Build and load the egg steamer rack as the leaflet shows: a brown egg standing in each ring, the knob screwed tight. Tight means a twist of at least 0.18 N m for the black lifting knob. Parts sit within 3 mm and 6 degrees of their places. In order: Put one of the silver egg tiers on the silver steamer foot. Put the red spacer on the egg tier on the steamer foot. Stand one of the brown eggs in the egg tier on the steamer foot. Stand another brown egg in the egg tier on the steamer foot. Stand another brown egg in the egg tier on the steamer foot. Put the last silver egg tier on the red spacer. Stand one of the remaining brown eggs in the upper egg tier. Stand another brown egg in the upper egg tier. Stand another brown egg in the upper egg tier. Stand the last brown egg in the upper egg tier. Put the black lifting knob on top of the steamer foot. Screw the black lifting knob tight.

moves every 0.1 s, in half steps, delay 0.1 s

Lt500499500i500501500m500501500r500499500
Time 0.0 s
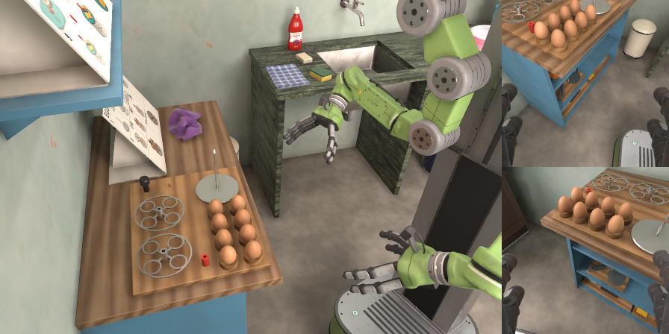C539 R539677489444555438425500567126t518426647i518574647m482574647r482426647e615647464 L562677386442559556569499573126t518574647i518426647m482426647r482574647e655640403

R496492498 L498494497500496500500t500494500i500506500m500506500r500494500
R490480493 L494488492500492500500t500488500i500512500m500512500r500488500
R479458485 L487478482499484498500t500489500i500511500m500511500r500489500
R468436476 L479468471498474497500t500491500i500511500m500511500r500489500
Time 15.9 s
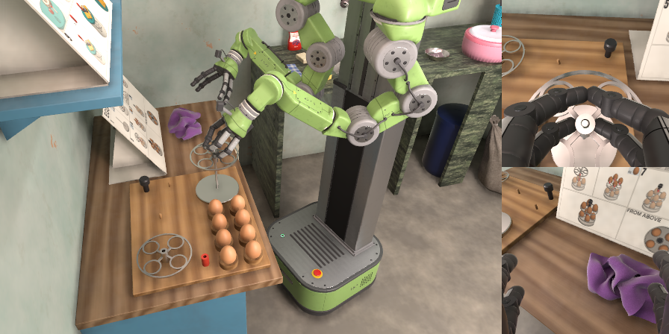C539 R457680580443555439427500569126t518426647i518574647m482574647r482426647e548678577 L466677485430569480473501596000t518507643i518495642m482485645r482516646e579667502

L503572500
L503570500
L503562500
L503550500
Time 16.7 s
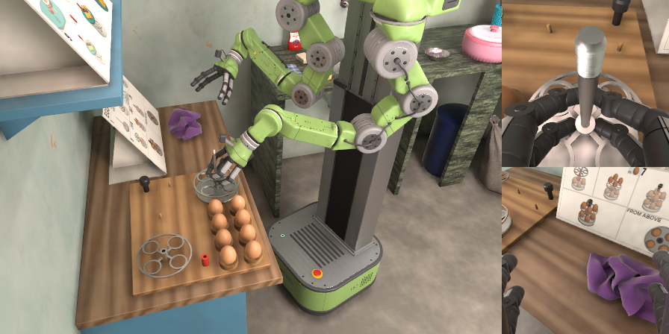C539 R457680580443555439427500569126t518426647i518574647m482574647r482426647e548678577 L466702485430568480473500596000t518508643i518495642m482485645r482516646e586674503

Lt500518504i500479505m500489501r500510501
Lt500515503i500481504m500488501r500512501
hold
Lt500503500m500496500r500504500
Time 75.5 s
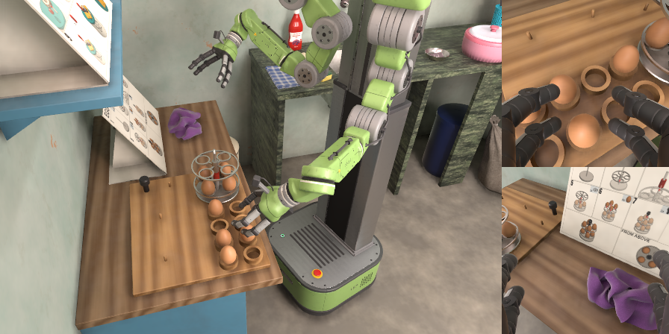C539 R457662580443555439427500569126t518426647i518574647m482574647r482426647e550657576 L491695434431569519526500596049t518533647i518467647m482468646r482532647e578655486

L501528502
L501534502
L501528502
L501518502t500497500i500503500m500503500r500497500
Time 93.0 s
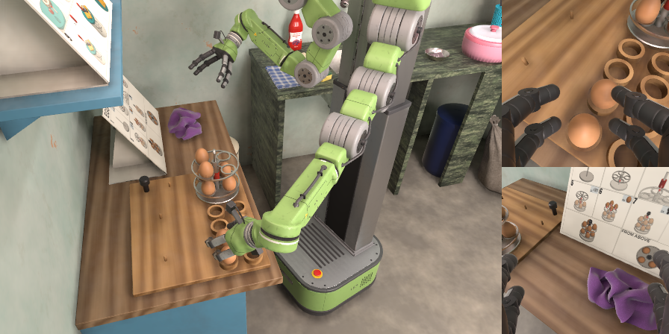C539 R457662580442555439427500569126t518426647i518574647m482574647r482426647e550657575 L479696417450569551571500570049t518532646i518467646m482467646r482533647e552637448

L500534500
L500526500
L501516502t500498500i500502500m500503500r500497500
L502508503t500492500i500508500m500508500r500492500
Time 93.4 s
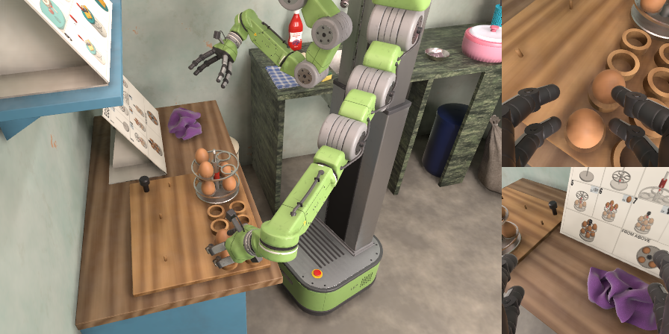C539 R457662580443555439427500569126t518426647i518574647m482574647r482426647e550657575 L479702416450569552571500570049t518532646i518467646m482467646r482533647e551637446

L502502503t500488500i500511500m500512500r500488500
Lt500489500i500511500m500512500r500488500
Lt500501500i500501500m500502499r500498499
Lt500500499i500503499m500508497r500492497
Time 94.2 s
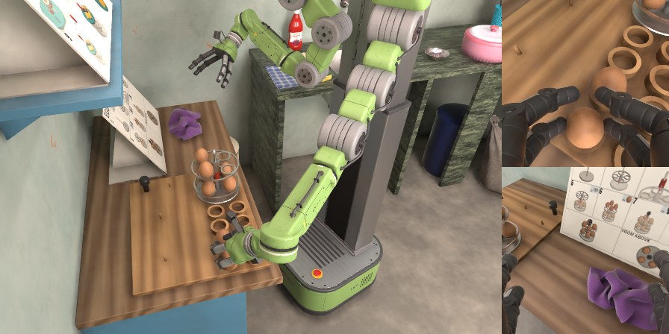C539 R457662580443555439427500569126t518426647i518574647m482574647r482426647e550657575 L479703417450570551571500570009t518514643i518489642m482475646r482526646e551637446

Lt500499500
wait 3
L501482502
L501462504
L501438514498498501500e513512525
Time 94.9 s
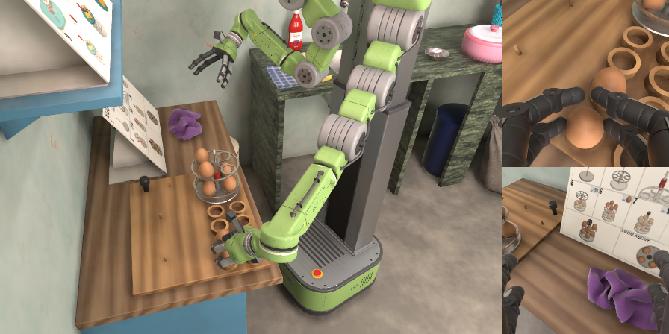C539 R457662580443555439427500569126t518426647i518574647m482574647r482426647e550657575 L479700416450569551571500570005t518512643i518492641m482474646r482525646e552637447

L501422532500496500500e520524540
L501428562500490500500
Re497510502 L498446588501486502500
L497458604503486500500
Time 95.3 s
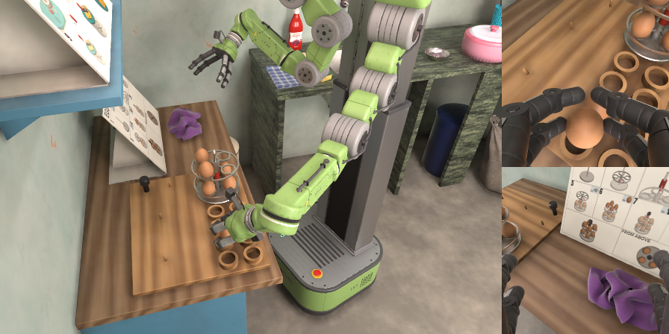C539 R457662580443555439427500569126t518426647i518574647m482574647r482426647e550657575 L479686425446570547567501575005t518512643i518492641m482475646r482525646e558646462

L498460608503484500500
L496462610503484500500
L497464607503484500500
L497464607503484500500
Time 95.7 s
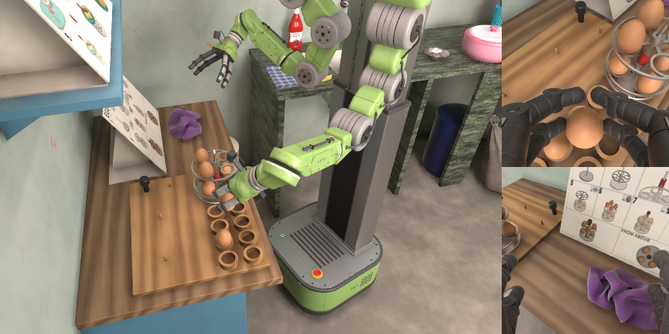C539 R457663580443555439427500569126t518426647i518574647m482574647r482426647e550657575 L478679446442570541558501582005t518512643i518492641m482475646r482525646e565651476

L497464607501484502500
L497464607501484502500
L499466603503484500500
L500484582503488500500
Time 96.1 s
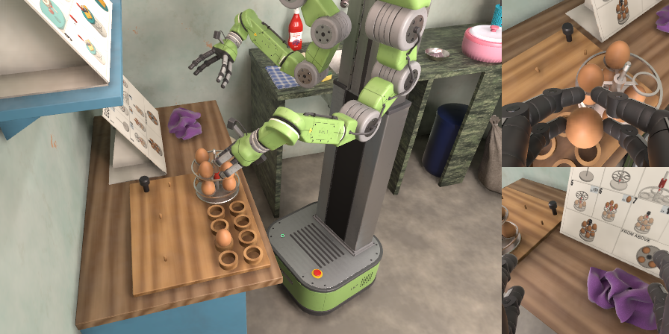C539 R457662580443555439427500569126t518426647i518574647m482574647r482426647e550657576 L477670471436570532545501589005t518512643i518492641m482475646r482525646e576654495

L500504557501492502500
L500518530
L500522507
L502514499
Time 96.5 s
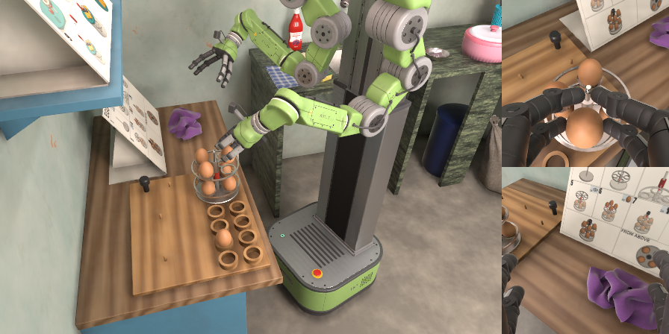C539 R457662580443555439427500569126t518426647i518574647m482574647r482426647e550657576 L477671482434570528540500592005t518512643i518492641m482475646r482525646e580656498

L502506499
hold
hold
hold
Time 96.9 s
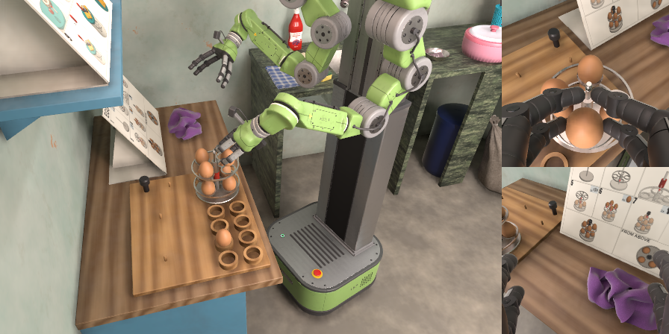C539 R457662580443555439427500569126t518426647i518574647m482574647r482426647e550657576 L476673481434569529540500592005t518512643i518492641m482475646r482525646e581656499

hold
hold
L502498499
hold
L503498500
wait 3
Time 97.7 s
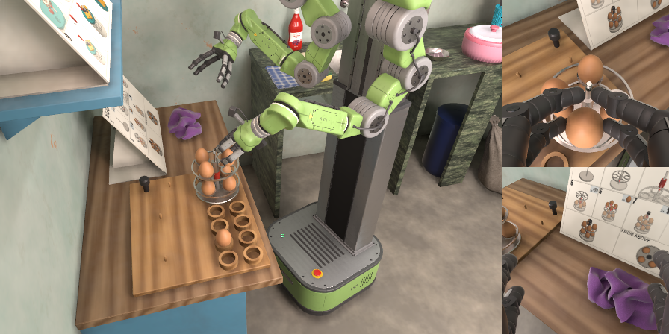C539 R457662580443555439427500569126t518426647i518574647m482574647r482426647e550657576 L477673481434569529540500592005t518512643i518492641m482475646r482525646e581656498

L503508500500498500500
L501520502
L502526503500498500500
L502528503
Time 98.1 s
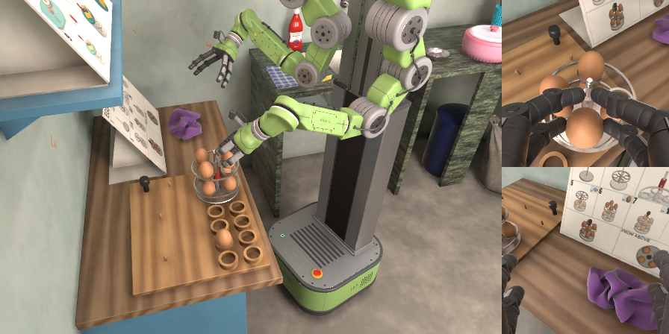C539 R457662580443555439427500569126t518426647i518574647m482574647r482426647e550657576 L477677481434569528539500592005t518512643i518492641m482475646r482525646e582657499

L503524500
L503516500t500501500m500519494r500481494
L503508500t500505501i500494502m500514496r500487496
Lt500513503i500485505m500503499r500498499
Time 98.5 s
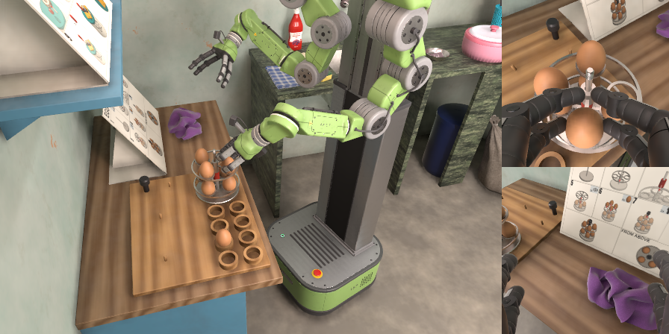C539 R457662580443555439427500569126t518426647i518574647m482574647r482426647e550657576 L477680481434569528539500592006t518513643i518491641m482474646r482525646e583658500

Lt500517503i500479505m500495500r500505500
Lt500513503i500483504m500494501r500506501
Lt500507501m500494500r500506500
Lm500497500r500503500
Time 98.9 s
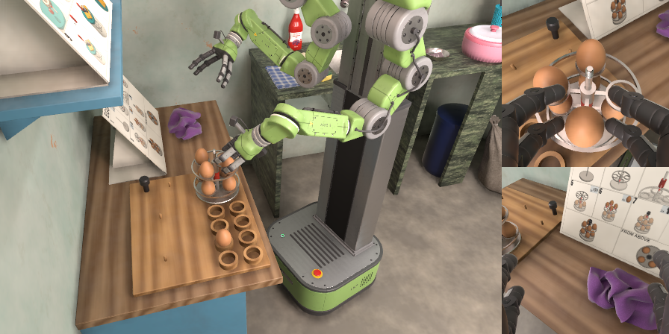C539 R457662580443555439427500569126t518426647i518574647m482574647r482426647e550657576 L477681481434569528539500592045t518531647i518470647m482469647r482531647e583658500

Lm500499500
hold
hold
L500486500
L500470500t500501500i500498500
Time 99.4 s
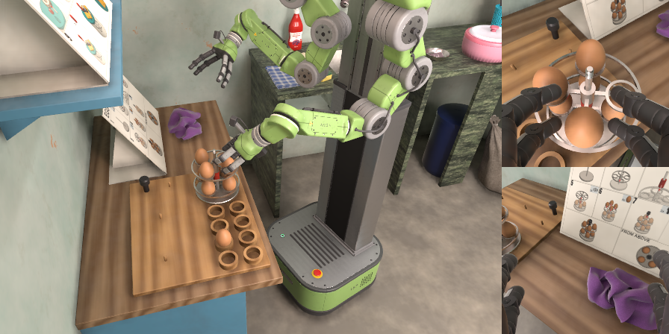C539 R457662580443555439427500569126t518426647i518574647m482574647r482426647e550657576 L477680481434569528539500592047t518531646i518469647m482468647r482532646e583658500

L497448492500498500500
L491438482500494500500
L476462458500488503500
L463498433501482504500
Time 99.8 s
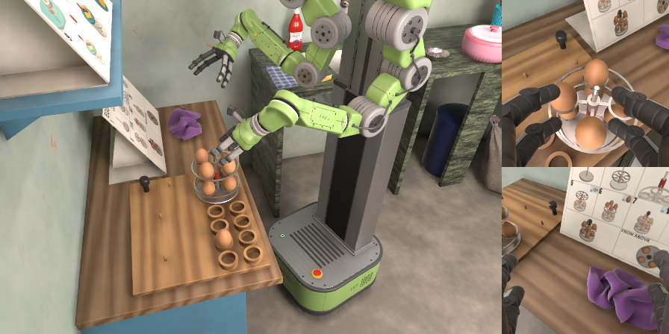C539 R457662580443555439427500569126t518426647i518574647m482574647r482426647e550657576 L475670478432569526536500593049t518532646i518467647m482468647r482532646e580656498

L462520418501478504500
L470532413501476504500
L485534409499474506500
L500534408499474506500
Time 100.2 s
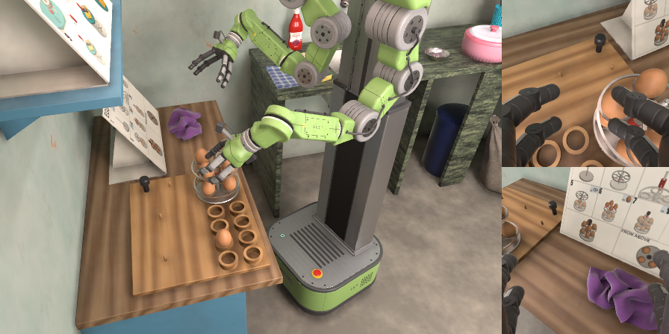C539 R457663580443555439427500569126t518426647i518574647m482574647r482426647e550657576 L467674460427567515521500598049t518532646i518467647m482468647r482532646e574656493

L514534411499474506500
L523536413499474506500
L533536416498476504500
L538536423498478504500
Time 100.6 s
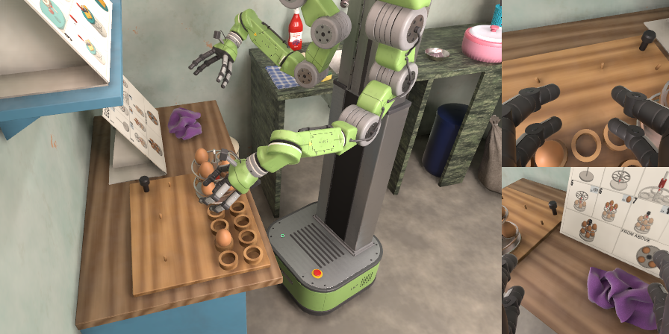C539 R457662580443555439427500569126t518426647i518574647m482574647r482426647e550657575 L471683438423564500500500600049t518532646i518467647m482468647r482532646e574658489

L531542445500484503500
L521550467500490503500
L509540486498494501500
L505524496
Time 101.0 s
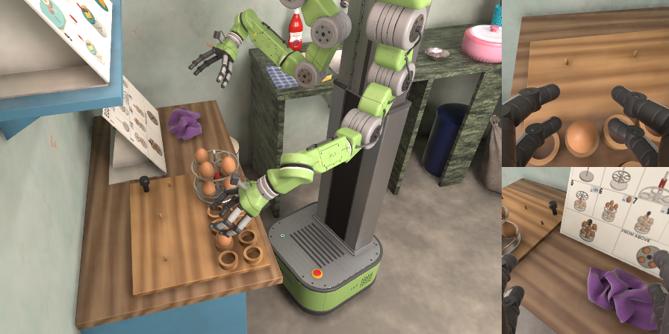C539 R457662580443555439427500569126t518426647i518574647m482574647r482426647e550657576 L475692429422563494492500600049t518532646i518467647m482468647r482532646e576660489

L504512502
hold
L501498502
hold
L501500502
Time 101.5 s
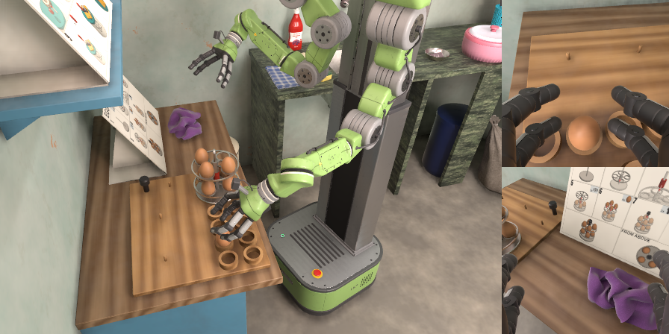C539 R457662580443555439427500569126t518426647i518574647m482574647r482426647e550657576 L475694429422563494492500600049t518532646i518467647m482468647r482532646e576661489

L501508502
L503518500
L503528500
L501532502
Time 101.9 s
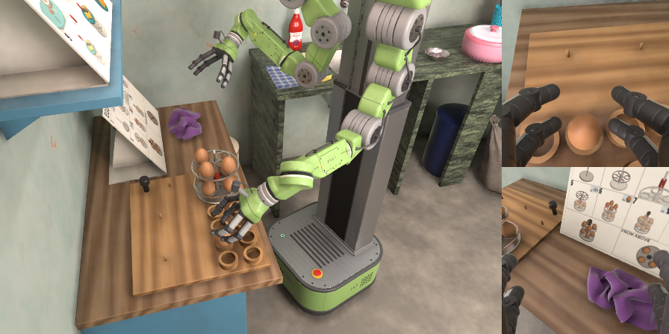C539 R457662580443555439427500569126t518426647i518574647m482574647r482426647e550657576 L475697429423563494492500600049t518532646i518467647m482468647r482532646e576661490

L500526500
L503518500t500498500i500503500m500503500r500498500
L503508500t500492500i500509500m500508500r500492500
Lt500488500i500513500m500512500r500488500
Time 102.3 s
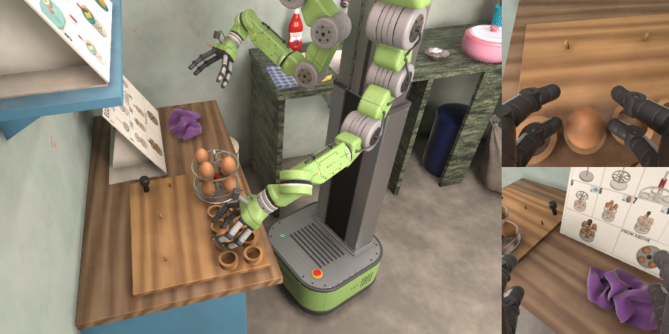C539 R457662580443555439427500569126t518426647i518574647m482574647r482426647e550657576 L475702429422563494492500600046t518531646i518469647m482469647r482531646e576662489

L501500502t500488500i500513500m500512500r500488500
Lt500501500i500502499m500502499r500497499
Lt500500499i500504497m500508497r500491497
Lt500495497i500510495m500516494r500484494
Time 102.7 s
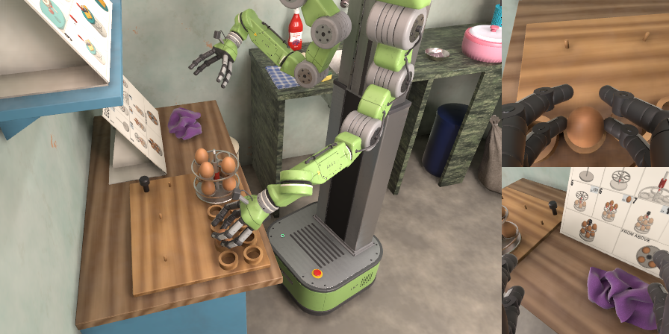C539 R457662580443555439427500569126t518426647i518574647m482574647r482426647e550657576 L475702429422563493492500600026t518522646i518480646m482474647r482527647e576662490

Lt500490496i500514494m500520493r500480493
Lt500493497i500510496
hold
Li500501500
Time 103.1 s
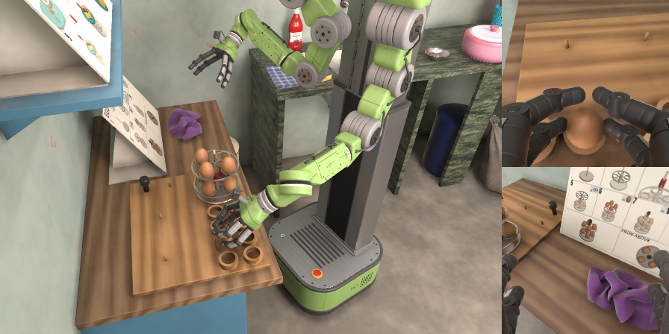C539 R457662580443555439427500569126t518426647i518574647m482574647r482426647e550657576 L475702429422563494492500600004t518513642i518493641m482475646r482526646e576662490

Lt500500501
hold
L503490500
L503476500t500500499
L494456509500498500500t500500499
L479438525500496500500
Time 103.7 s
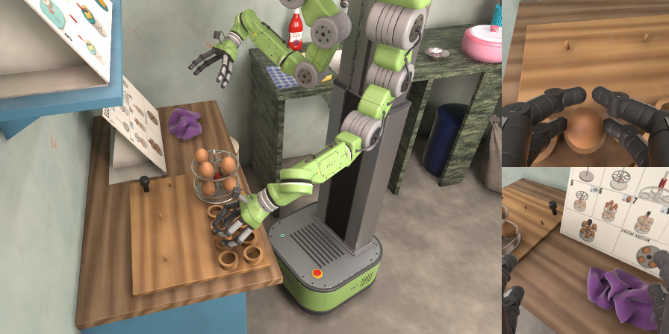C539 R457662580443555439427500569126t518426647i518574647m482574647r482426647e550657576 L475700429422563493492500600005t518513643i518493641m482475646r482526646e576662490

L465426540500492500500
L456422552500490500500e488492511
L451418558500488500500
L449420562500486500500
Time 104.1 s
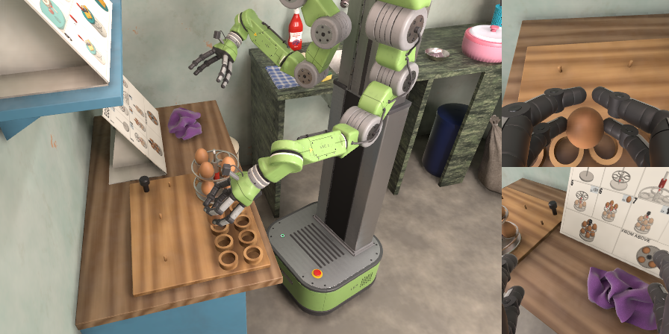C539 R457663580442555439427500569126t518426647i518574647m482574647r482426647e550658576 L467684438423563488485500599005t518513642i518493641m482475646r482526646e574659492

L453420564501486502500
L459424570501486502500
L471428579500484500500
L485436588500482500500
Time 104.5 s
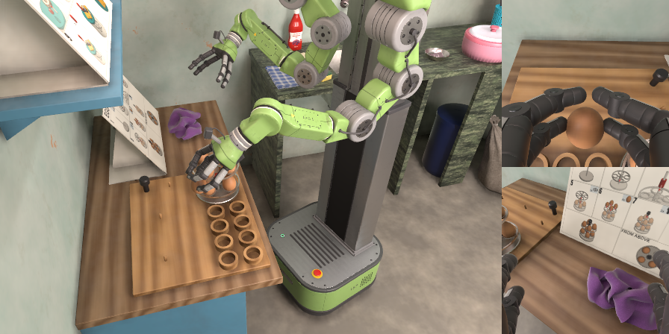C539 R457662580443555439427500569126t518426647i518574647m482574647r482426647e550658576 L457667453425563480474500597005t518513642i518493641m482475646r482525646e569655495

L501450596500480500500
L517464601500480500500
L535480601501480502500
L549494598501480502500
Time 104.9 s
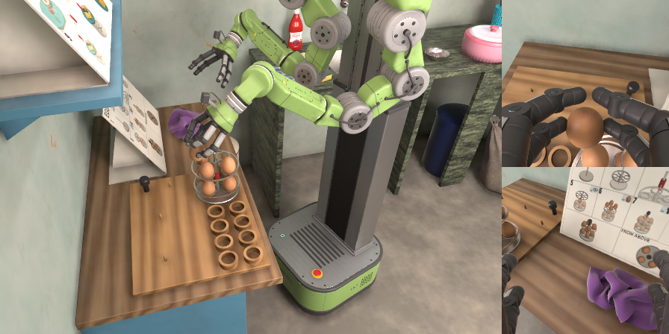C539 R457663580443555439427500569126t518426647i518574647m482574647r482426647e550658576 L458657474429563468460500591005t518513642i518493641m482475646r482525646e572653502

L556510590502480499500
L557528585502482499500
L547548564500486500500
L528566534
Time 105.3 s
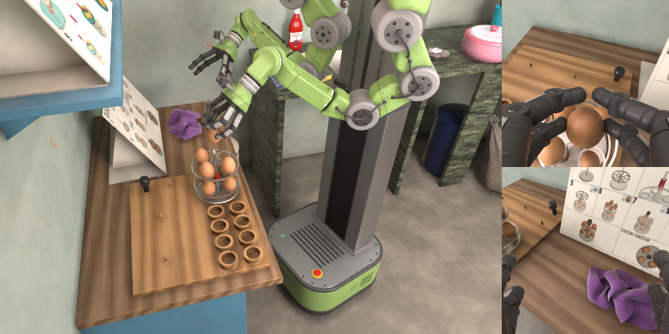C539 R457662580443555439427500569126t518426647i518574647m482574647r482426647e550658576 L469659491433562460448500585005t518513642i518493641m482475646r482525646e579654505

L512564513500498497500
L504546502
L502526499
hold
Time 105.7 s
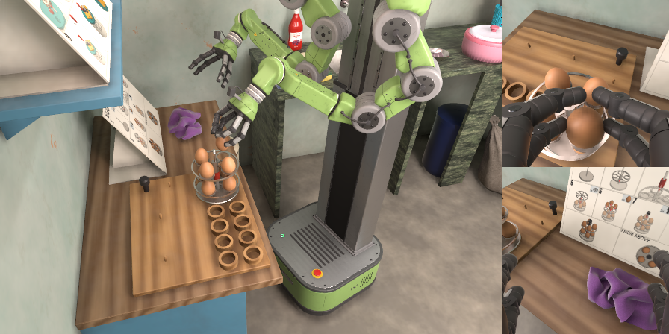C539 R457662580443555439427500569126t518426647i518574647m482574647r482426647e550658576 L472671495435563457445500584005t518513642i518493641m482475646r482525646e584656504

hold
hold
hold
L503508500
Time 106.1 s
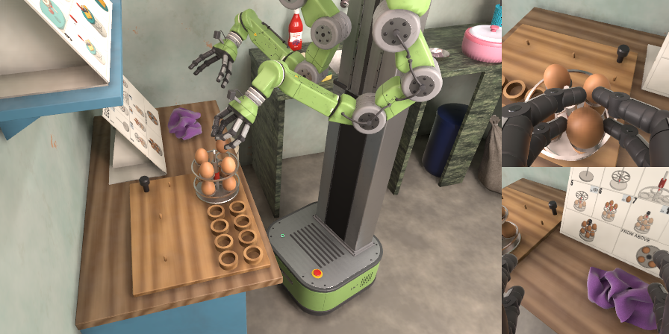C539 R457662580443555439427500569126t518426647i518574647m482574647r482426647e550658576 L472673495435563457445500584005t518513642i518493641m482475646r482525646e584657504

L503520500
L500528500
L500528500
L503522500
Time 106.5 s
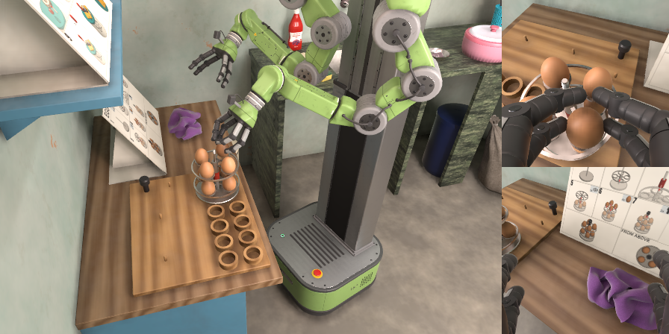C539 R457662580443555439427500569126t518426647i518574647m482574647r482426647e550658576 L472677495435563457445500584005t518513642i518493641m482475646r482525646e585657504

L503518500t500501500i500499500m500518494r500482494
Lt500505502i500494502m500513496r500487496
Lt500512503i500484505m500502499r500498499
Lt500516503i500478505m500494500r500505500
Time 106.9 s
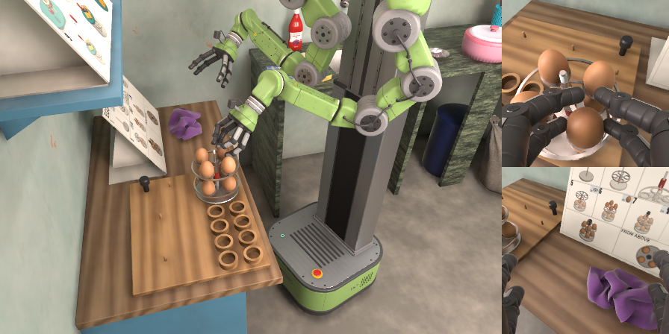C539 R457662580443555439427500569126t518426647i518574647m482574647r482426647e550658576 L472680495435563457445500584011t518517644i518489642m482475646r482526646e586658504

Lt500512502i500482503m500493500r500506500
Lr500506501
Li500496501r500503501
Lm500499500
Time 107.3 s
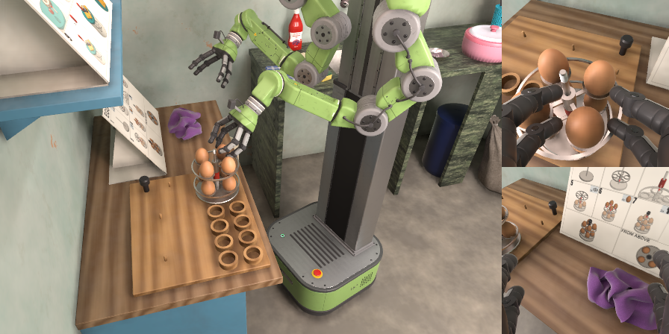C539 R457662580443555439427500569126t518426647i518574647m482574647r482426647e550658576 L472680495435563457445500584046t518531646i518469646m482468646r482532647e586658504

Lr500499500
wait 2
L502484499
L500464500
L494440499500502500500
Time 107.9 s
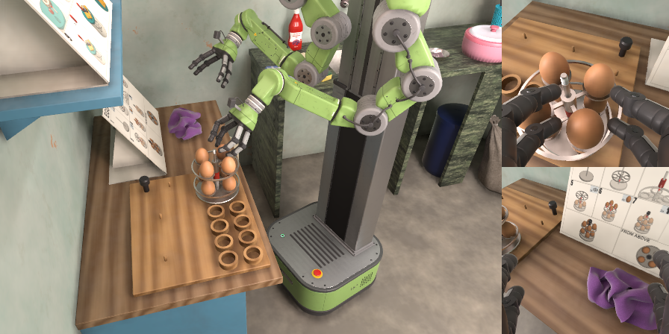C539 R457662580443555439427500569126t518426647i518574647m482574647r482426647e550658576 L472678495435563457445500584046t518531646i518469647m482468646r482532647e586658504

L483424497500504500500i500501500m500501501r500499500
L454442492502508499500t500497500i500506499m500505500r500494499
L423476487502514496500t500499500i500501500m500501500r500499500
L408512483502518496500i500499500
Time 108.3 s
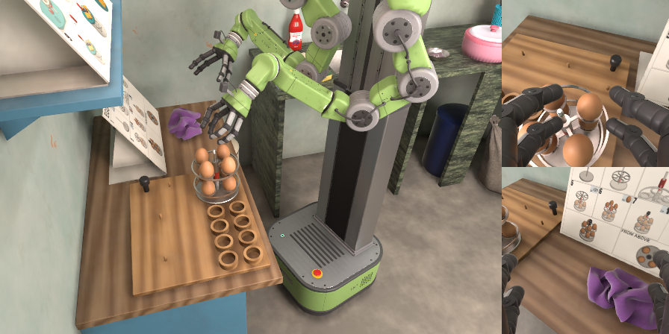C539 R457662580442554439427500569126t518426647i518574647m482574647r482426647e550658576 L465666494434564461449500586042t518529646i518472646m482470647r482529646e579655505

L407538484502518496500t500501500m500499500
L407550484502518496500
L407550484502520499500
L408550483502520499500
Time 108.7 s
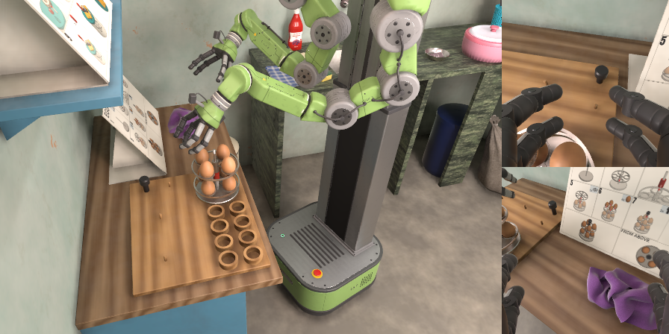C539 R457663580442555439427500569126t518426647i518574647m482574647r482426647e550658576 L444674491432567471461501592045t518530646i518470647m482470646r482530647e562653505

L409552485503518498500
L409552485503518498500
L411550484502518499500
L421544486502518499500
